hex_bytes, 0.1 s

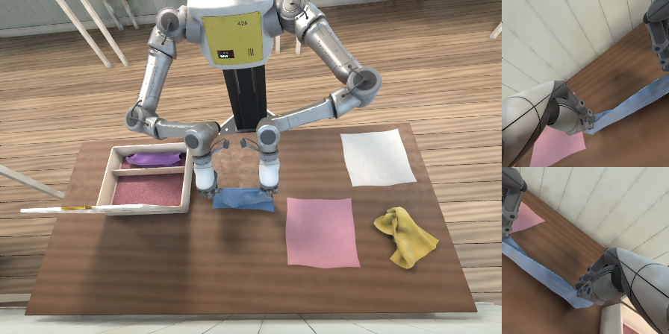R -214 877 338, 1 100 1, 1 1 -100, 0, tips 17 43 135, 27 53 135, 7 54 136, -12 51 132. L -18 877 340, 0 100 0, -1 0 100, 0, tips 18 -45 135, 27 -54 136, 6 -55 136, -11 -51 132. Base. Camera 999, -8 89 44, 100 9 0

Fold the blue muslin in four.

8017A4843800800800FFF80080080080080080080080080080080080080085A841800800800FFE800800800800800800800800800800800800800800800
